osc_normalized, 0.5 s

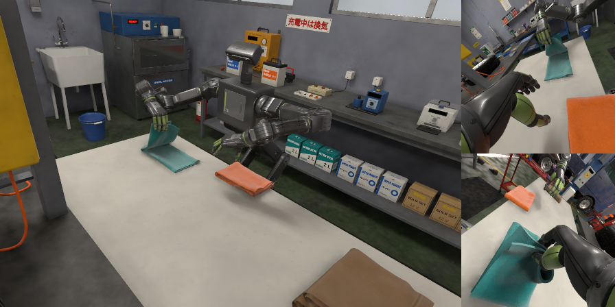R 482 -119 947, -2 14 -99, 0 99 14, 1, tips 17 43 122, 21 60 127, 3 58 126, -13 51 122, -28 52 110. L 435 298 965, -3 -31 -95, -46 85 -26, 67, tips 15 -6 124, 21 -88 125, 4 -88 125, -13 -88 122, -27 -87 110. Base. Camera 1204 1044 1549, -64 -60 -47, -71 70 8

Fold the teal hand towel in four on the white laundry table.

[-0.001, -0.001, 0.001, 0.000, 0.000, 0.000, 1.00, 0.000, 0.000, 0.000, 0.000, 0.000, 0.000, 0.000, 0.000, 0.000, 0.000, 0.000, 0.000, 0.000, 0.000, 0.000, -0.001, -0.001, 0.001, 0.000, 0.000, 0.000, -0.41, 0.000, 0.000, 0.000, 0.000, 0.000, 0.000, 0.000, 0.000, 0.000, 0.000, 0.000, 0.000, 0.000, 0.000, 0.000, -0.010, 0.425, -0.007]
